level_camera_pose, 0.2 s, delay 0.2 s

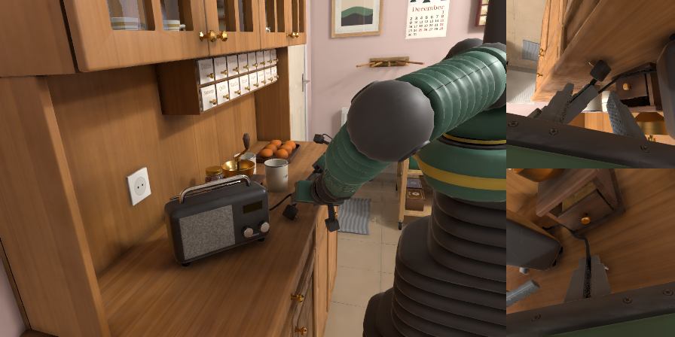R 100 439 967, -73 66 -14, 23 45 86, 5. L 116 411 876, -16 53 83, -98 -20 -6, 53. Base. Camera 1353, -2 33 94, 100 6 0
R525610492427566486523545586005 L529603469484553583402480494053 B500500500

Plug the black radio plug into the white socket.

R526608491427561469507551586000
